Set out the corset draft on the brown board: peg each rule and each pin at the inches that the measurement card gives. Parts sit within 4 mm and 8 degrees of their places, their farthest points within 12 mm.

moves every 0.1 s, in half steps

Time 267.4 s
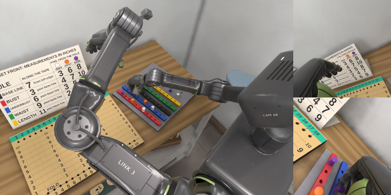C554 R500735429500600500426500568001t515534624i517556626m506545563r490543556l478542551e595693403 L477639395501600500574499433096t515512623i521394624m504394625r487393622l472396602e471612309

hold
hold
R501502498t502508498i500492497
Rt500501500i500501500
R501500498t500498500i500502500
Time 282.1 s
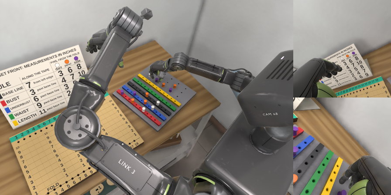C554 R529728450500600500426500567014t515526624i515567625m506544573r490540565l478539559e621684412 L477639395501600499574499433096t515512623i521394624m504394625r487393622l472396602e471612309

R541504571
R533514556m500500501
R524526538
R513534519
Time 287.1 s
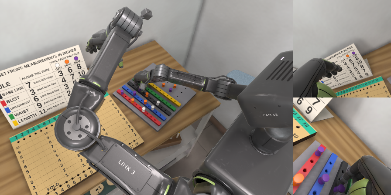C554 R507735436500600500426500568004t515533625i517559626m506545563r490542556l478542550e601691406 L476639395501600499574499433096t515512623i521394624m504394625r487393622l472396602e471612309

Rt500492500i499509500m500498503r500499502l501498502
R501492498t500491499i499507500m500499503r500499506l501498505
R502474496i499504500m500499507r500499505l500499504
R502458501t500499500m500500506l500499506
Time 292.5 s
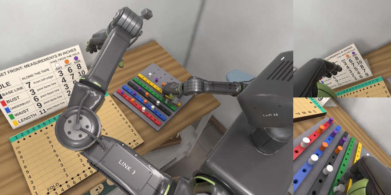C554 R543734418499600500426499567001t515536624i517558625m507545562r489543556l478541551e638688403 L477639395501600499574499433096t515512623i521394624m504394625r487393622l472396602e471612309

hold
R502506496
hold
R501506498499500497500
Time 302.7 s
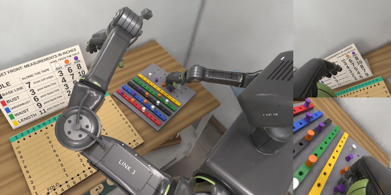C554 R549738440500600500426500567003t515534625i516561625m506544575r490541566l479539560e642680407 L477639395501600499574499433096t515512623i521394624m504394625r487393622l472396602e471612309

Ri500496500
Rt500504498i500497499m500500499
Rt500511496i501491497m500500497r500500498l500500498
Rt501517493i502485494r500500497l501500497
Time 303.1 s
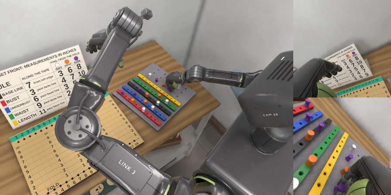C554 R549738440500600500426500567001t515536624i516560625m506544574r490541566l479539559e642680407 L477639395501600499574499433096t515512623i521394624m504394625r487393622l472396602e471612309

Rt502517494i503484494m500500497
Rt502517494m500500497r500500497l501501497
Rm500500497r500500497
Rm500500497l500500498
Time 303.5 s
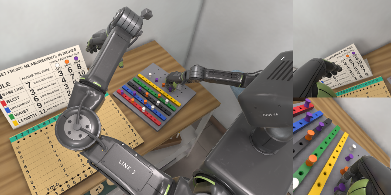C554 R549738440500600500426500567000t515537624i516559625m506544570r490541562l479540556e642680407 L477639395501600499574499433096t515512623i521394624m504394625r487393622l472396602e471612309

R499494497m500500497r500500497l500500498
R499482497
R499466497m500500497r500501497l500501498
R487450496
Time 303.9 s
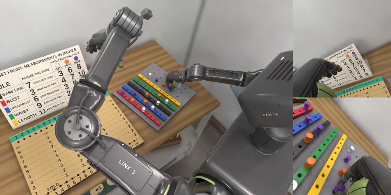C554 R549735440500600500426500567000t515537624i516559625m506544567r490541559l479540553e642679408 L477639395501600499574499433096t515512623i521394624m504394625r487393622l472396602e471612309

R469442496t503516494m500500497r500501498l500501498
R437454496
R411476495m500501497r499501498
R396494494
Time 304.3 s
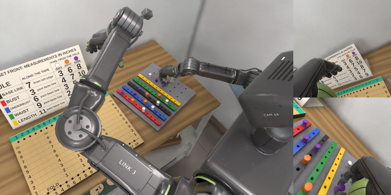C554 R536726439500600500426500567000t515537624i516559625m506545564r490542557l478541552e630683411 L477639395500600499574499433096t515512623i521394624m504394625r487393622l472396602e471612308

R401506494
R427518496
R455524496
R479516497
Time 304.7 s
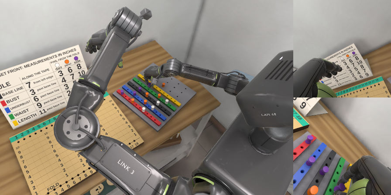C554 R519730439501600500426501567000t515537624i516559625m506545562r490542556l478541551e613688410 L476639395501600499574499433096t515512623i521394624m504394625r487393622l472396602e471612309

hold
hold
hold
hold
hold
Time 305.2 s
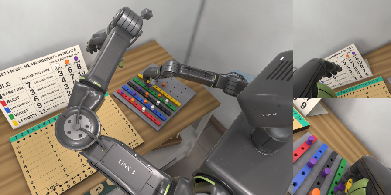C554 R519731439500600500426500567000t515537624i516559625m506545562r490542556l478541551e612689409 L477639395501600499574499433096t515512623i521394624m504394625r487393622l472396602e471612309

R503504495
R505510494
R503512495
R501514498
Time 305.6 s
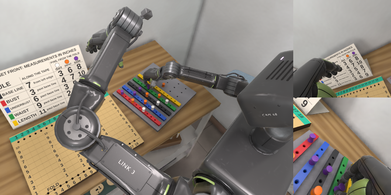C554 R519733439500600500426500567000t515537624i516559625m506545562r490542556l478541551e613689409 L477639395501600499574499433096t515512623i521394624m504394625r487393622l472396602e471612309

R499516497
R502516496
R502512496
hold
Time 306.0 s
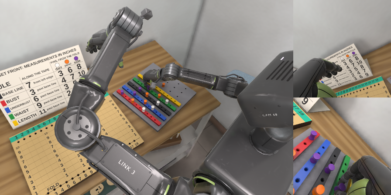C554 R519735439500600500426500567000t515537624i516559625m506545562r490542556l478541551e613690408 L477639395501600499574499433096t515512623i521394624m504394625r487393622l472396602e471612309

hold
R500502496t502508498i501492498
R500500496t499500500i500499500
Rt500498500i500502500
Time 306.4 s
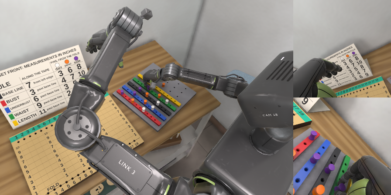C554 R519735439500600500426500567002t515536624i516560626m506545562r490542556l478541551e613690408 L477639395501600499574499433096t515512623i521394624m504394625r487393622l472396602e471612309

R502498496t500496500i500504500
R502496496t501492500i500507500m500500502r500499502l500499502
R499492497t500491500i499508500m500497504r501497503l500499504
R499474497t500494500m500499505r500499506l500499503
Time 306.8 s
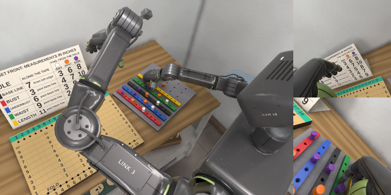C554 R519735439500600500426500567013t515528624i516568625m506544565r490540559l478540554e613690408 L477639395501600499574499433096t515512623i521394624m504394625r487393622l472396602e471612309

R499460502i499501500m500500506l501499505
R503462526i500498500m500500506r500500503l501499504
R505474549i500498500m500500502r500500502l501499504
R505486563m500500502r500500502
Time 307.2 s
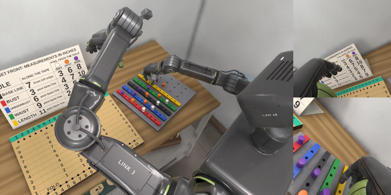C554 R520728446500600500426500567014t515526624i516567625m506544570r490540563l479539559e612687411 L477639395501600499574499433096t515512623i521394624m504394625r487393622l472396602e471612309

R506494565m500500502r500500502
R506498565r500500502
R505504563m500500502r500500502
R505514554m500500502
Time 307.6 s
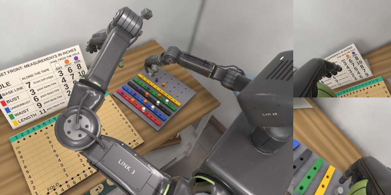C554 R521729461500600500426500567014t515526624i516568625m506543573r490540565l479539559e610683414 L477639395501600499574499433096t515512623i521394624m504394625r487393622l472396602e471612309

R505524540
R501530521
R500532504
R501526498
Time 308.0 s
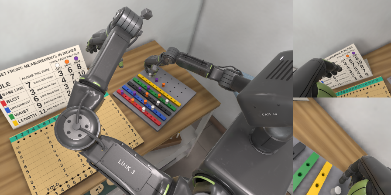C554 R521736465500600500426500567014t515526624i516567625m506543574r490540566l479539559e607684413 L477639395501600499574499433096t515512623i521394624m504394625r487393622l472396602e471612308

R502518496
R500508496
R500502496500502500500
Re498494504
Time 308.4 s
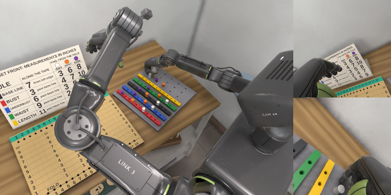C554 R521739465500600500426500568014t515526624i516567625m506543574r490540566l479539559e606685413 L477639395501600499574499433096t515512623i521394624m504394625r487393622l472396602e471612308

hold
hold
R501496498t500504500i500495500
hold
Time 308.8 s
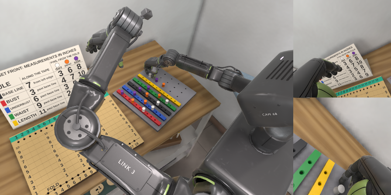C554 R521738465500600500426500568011t515528624i516565626m506543574r490540566l479539559e607684413 L477639395501600499574499433096t515512623i521394624m504394625r487393622l472396602e471612308

Rt500504500i500495500
R501496498t500504500i500495500
Rt500504500i500495500
R501494498t500504500i501495500
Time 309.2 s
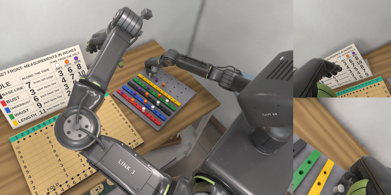C554 R521738465500600500426500568004t515533624i516559626m506543574r490540566l479539559e607684413 L477639395501600499574499433096t515512623i521394624m504394625r487393622l472396602e471612308

R501480498t500504500i501495500
R503464495t500502499i500497499
R507448486t500508497i501491496m500500498r500500498l500501499
R516442472t501514495i502485494m500500497r500500497l501500497
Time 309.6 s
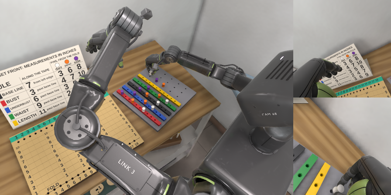C554 R522730464500600500427500568002t515534624i516557625m506543573r490540565l479539559e609682414 L477639395501600499574499433096t515512623i521394624m504394625r487393622l472396602e471612308

R534454443t502517494i503484494
R552476419m500500497r500500497l501500497
R559490409m500500497r500500497
R559496406m500500497l500500498
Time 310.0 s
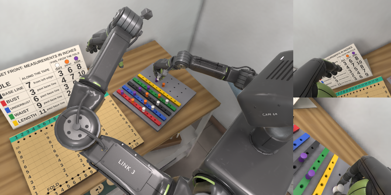C554 R533726447500600500427500568001t515535624i517557625m506544569r490540561l479539555e624682413 L477639395501600499574499433096t515512623i521394624m504394625r487393622l472396602e471612308

R559504406m500500497r500500497l500500498
R554510411
R541520433500498500500m500500497r500501497l500501498
R525528457
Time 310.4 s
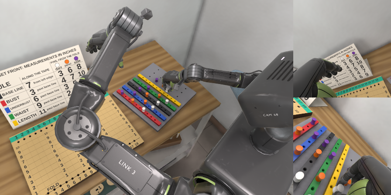C554 R543729431499600501426499567001t515535624i517557625m506544566r490540558l479540553e638682408 L477639395501600499574499433096t515512623i521394624m504394625r487393622l472396602e471612308

R512520479m500500497l500501498
R503506493498500499500r499501498
hold
Rm500501498r500501499l500501499
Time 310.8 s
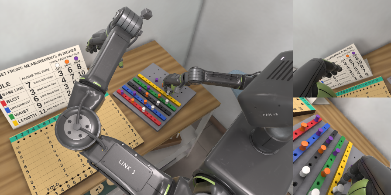C554 R544731429500600500426500567001t515535624i517557625m506544564r490541556l478541551e640682407 L477639395501600499574499433096t515512623i521394624m504394625r487393622l472396602e471612309

hold
R501502498m500501499r500502499
R502508501
R502514501
R501516498
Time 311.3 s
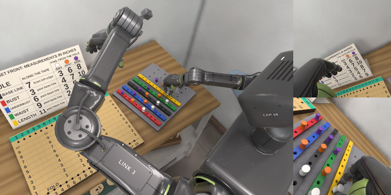C554 R545733430500600500426500567001t515535624i517557625m506545563r490543556l478541551e640683406 L477639395501600499574499433096t515512623i521394624m504394625r487393622l472396602e471612309

R502516496
R502516496
hold
hold
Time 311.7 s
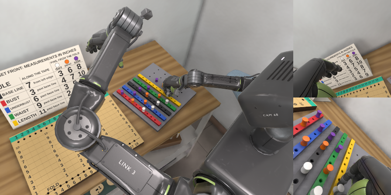C554 R545735430500600500426500567001t515535624i517557625m506545563r490543556l478541551e640684406 L477639395501600499574499433096t515512623i521394624m504394625r487393622l472396602e471612309

R501504498
hold
Rt502512497i501489496
R502502496t501504499i501496499
Rt500499500i500501500
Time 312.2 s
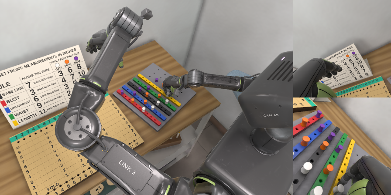C554 R545735430500600500426500567002t515534624i517557625m506545563r490543556l478541551e640684406 L477639395501600499574499433096t515512623i521394624m504394625r487393622l472396602e471612309

R501500498t500497500i500503500
R501498498t500495500i499505500
R502496496t500493500i499510500m500499505r500498504l500500503
R500492496t500493500i499511500m500499504l500499503
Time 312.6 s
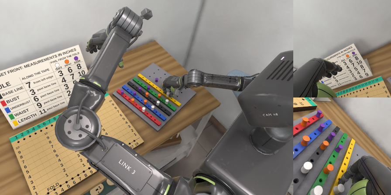C554 R545735430500600500426500567011t515528624i516564625m507544565r490542557l478541552e640684406 L477639395501600499574499433096t515512623i521394624m504394625r487393622l472396602e471612309

R499474497t500497500i499507500m500499508r500498507l501498506
R499458502i499501500m500500505r500500504l500499504
R495462520t500501500m500500503r500500503l500500503
R490476540i500498500m500500502r500500502l500500502
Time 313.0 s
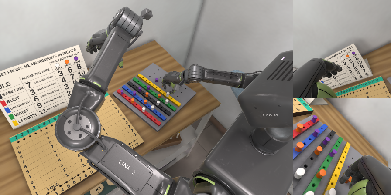C554 R544729433500600500426500567015t515526624i515568625m507544571r490541563l478540557e639682408 L477639395501600499574499433096t515512623i521394624m504394625r487393622l472396602e471612309

R483488558m500500502r500500502e474488521
R480500568r500500502
R483514558m500500502r500500502l501500501
R488526539m500500502
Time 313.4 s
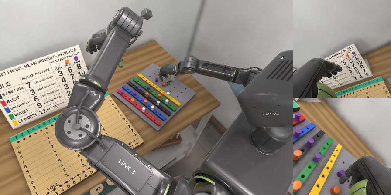C554 R540731446500600499426500567014t515526624i515567625m507543573r490541565l479540559e633681411 L476639396501600499574499433096t515512623i521394624m504394625r487393622l472396602e471612309

R495532520r500499501
R500532504l500499501
R502526496
R500518496
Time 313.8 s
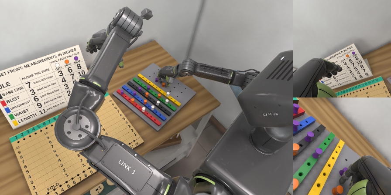C554 R540737448500600500426500567014t515526624i515567625m507543574r490540566l479539560e631683410 L477639395501600499574499433096t515512623i521394624m504394625r487393622l472396602e471612308

R501508498
hold
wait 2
Rt500504500i500496500
hold
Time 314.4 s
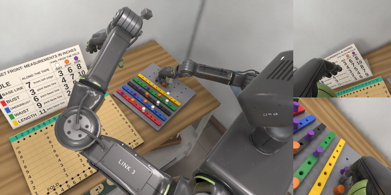C554 R540738448500600500426500567013t515527624i515567625m507543574r490540566l478539560e631684410 L477639395501600499574499433096t515512623i521394624m504394625r487393622l472396602e471612308

Ri500496500
Rt500503500i500495500
Rt499503500
Rt500503500i501495500
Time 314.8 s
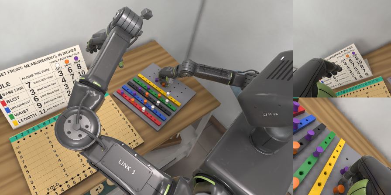C554 R540738448500600500426500567006t515531624i515561625m507543574r490540566l478539560e631684410 L477639395501600499574499433096t515512623i521394624m504394625r487393622l472396602e471612308

Rt500503500i501495500
Rt500503500i500495500
Rt500501500i500497499
Rt501508498i501492497m500500498r500500498l501501498
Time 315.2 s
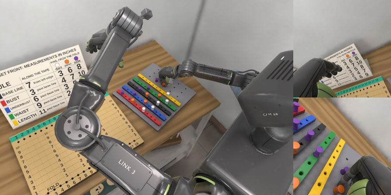C554 R540738448500600500426500567003t515533624i516558626m507543574r490540566l478539560e631683410 L477639395501600499574499433096t515512623i521394624m504394625r487393622l472396602e471612308

Rt502515495i503486494m500500497r500500497
Rt502517494i503485494m500500497l501500497
Rt502517494i503484494m500500497r500500497l501500497
Rm500500497r500500497
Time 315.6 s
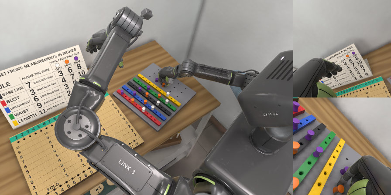C554 R540738448500600500426500567001t515534624i517557625m507544571r490540563l479539557e631684410 L477639395501600499574499433096t515512623i521394624m504394625r487393622l472396602e471612308

Rm500500497r500500497l500500498
Rm500500497r500500497l500500498
R499488497
R499474497m500500497r500501497l500501498
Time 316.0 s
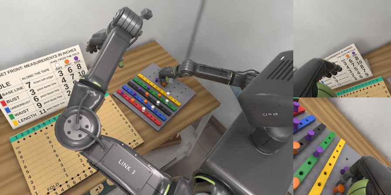C554 R540738448500600500426500567001t515535624i518557626m507544567r490540559l479539554e631683410 L477639395501600499574499433096t515512623i521394624m504394625r487393622l472396602e471612308

R494458495
R486444489m500500497l500501498
R474448481
R469470476m500501498r499501499l500501499
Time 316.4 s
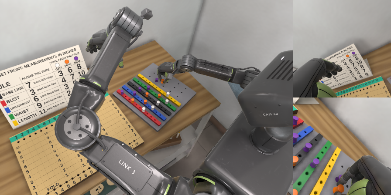C554 R536728446500600500426500567001t515535624i518557626m507544564r490541557l479541552e629682412 L477639395501600499574499433096t515512623i521394624m504394625r487393622l472396602e471612308

R467498475
R470520479
R479522483t503516495r500502499l500501499
R491510491
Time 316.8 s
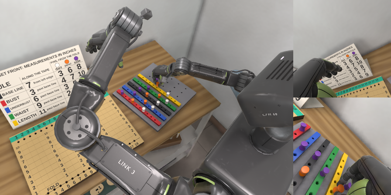C554 R530730442500600500426500567001t515535624i518557626m507545563r490542557l478542551e624685410 L476639395501600499574499433096t515512623i521394624m504394625r487393622l472396602e471612308

R499500497
hold
hold
R500502500
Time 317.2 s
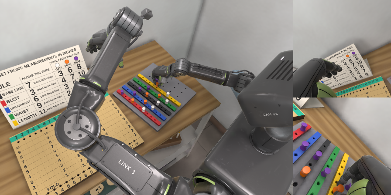C554 R530731442500600500426500567001t516535624i518557626m507545563r490543556l478542551e624685410 L477639395501600499574499433096t515512623i521394624m504394625r487393622l472396602e471612309

R501508503
R502514501
R501516498
R501516498
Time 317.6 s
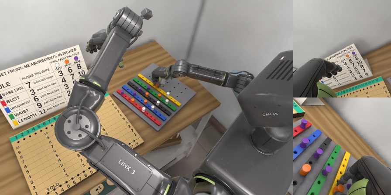C554 R530734443500600500426500567001t516535624i518557626m507545563r490543556l478542551e624686410 L477639395501600499574499433096t515512623i521394624m504394625r487393622l472396602e471612309

R502516496
R502512496
hold
hold
R501504498t501508498i500492497
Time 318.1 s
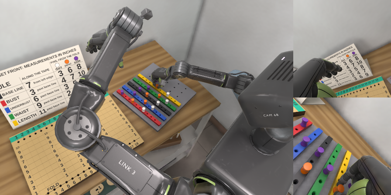C554 R530735443500600500426500567001t516535624i518557625m507545563r490543556l478542551e624687409 L477639395501600499574499433096t515512623i521394624m504394625r487393622l472396602e471612309

R501502498t500501500i500500501
Rt500498500i500502500
R501500498t500496500i500504500
R502498496t500493500i499509499m500500502r500499502l500499501
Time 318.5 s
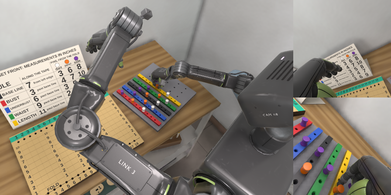C554 R530735443500600500426500567006t515531624i517559625m507545563r490543556l478542551e623687409 L477639395501600499574499433096t515512623i521394624m504394625r487393622l472396602e471612309

R502492496t500492499i498511499m500499506r500500504l501497503
R501474498t500495500i498510499m500500507r500499504l500499504
R500456500t500499500i499503500m500500506r500498506l501498504
R500460513i500499501m499500506r500498505l501499506
